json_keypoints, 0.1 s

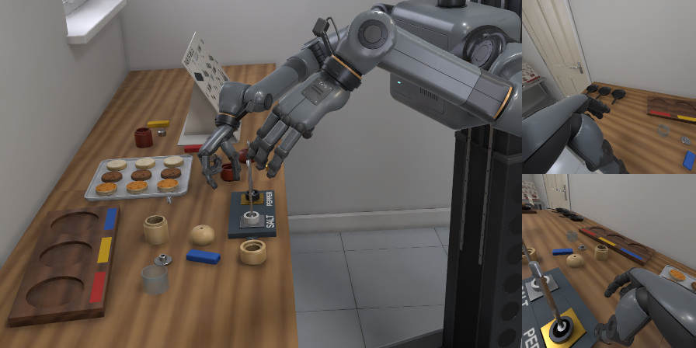R 546 -215 907, -12 40 -91, 99 11 -8, 30, tips 17 15 123, 26 79 125, 6 43 74, -13 41 66. L 599 337 1206, 15 -43 -89, -91 -41 5, 96, tips 17 13 122, 29 -106 123, 6 -107 125, -18 -107 121. Base. Camera 973 1288 1610, -30 -86 -41, -93 35 -6
{"right": {"points": [559.5, -263.4, 1016.2, 520.8, -217.9, 909.2, 570.4, -212.3, 905.3], "thumb": [17.0, 14.5, 123.3], "index": [26.4, 78.6, 124.5], "middle": [5.6, 43.5, 73.8], "ring": [-13.1, 40.5, 65.9]}, "left": {"points": [581.0, 389.3, 1312.6, 545.8, 313.5, 1208.8, 651.3, 361.3, 1202.9], "thumb": [16.9, 12.7, 122.0], "index": [29.1, -106.0, 123.5], "middle": [5.6, -106.9, 124.6], "ring": [-18.0, -107.0, 121.0]}, "base": [0.0, 0.0, 0.000]}

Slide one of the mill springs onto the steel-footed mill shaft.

{"right": {"points": [599.5, -288.5, 1017.3, 567.1, -238.4, 910.2, 616.6, -239.8, 906.1], "thumb": [17.1, 14.8, 123.3], "index": [26.5, 78.7, 124.6], "middle": [5.6, 43.9, 74.6], "ring": [-13.3, 40.6, 66.0]}, "left": {"points": [581.9, 389.7, 1312.0, 546.5, 313.9, 1208.2, 652.1, 361.6, 1202.2], "thumb": [16.8, 12.6, 122.0]}}
